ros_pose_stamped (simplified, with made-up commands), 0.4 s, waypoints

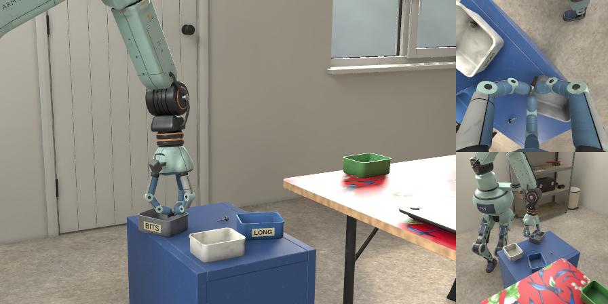R 270 400 57, 10 -11 -99, -86 49 -14, 12, tips 0 -13 133, 12 7 133, -13 7 132. Camera 774 -868 487, -28 94 -21, 96 29 0
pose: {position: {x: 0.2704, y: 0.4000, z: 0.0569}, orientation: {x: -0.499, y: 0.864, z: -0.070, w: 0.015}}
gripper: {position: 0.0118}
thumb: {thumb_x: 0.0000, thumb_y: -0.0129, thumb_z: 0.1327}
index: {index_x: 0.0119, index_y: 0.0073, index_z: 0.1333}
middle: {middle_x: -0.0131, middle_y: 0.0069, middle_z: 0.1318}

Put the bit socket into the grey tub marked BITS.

pose: {position: {x: 0.2286, y: 0.4357, z: 0.0464}, orientation: {x: -0.384, y: 0.923, z: -0.016, w: 0.000}}
gripper: {position: 0.0000}
thumb: {thumb_x: 0.0000, thumb_y: -0.0079, thumb_z: 0.1295}
index: {index_x: 0.0039, index_y: 0.0023, index_z: 0.1273}
middle: {middle_x: -0.0061, middle_y: 0.0039, middle_z: 0.1278}
